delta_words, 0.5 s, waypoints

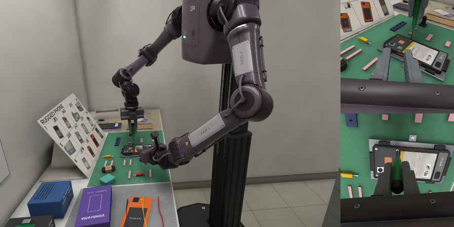R -190 459 1017, 0 100 1, 97 0 26, 14. L -128 471 860, -58 21 78, 80 0 60, 20. Base. Camera 562, 0 34 94, 100 0 0

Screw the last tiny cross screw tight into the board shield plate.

R left 3 down 2 cw 61 close 14 L right 0
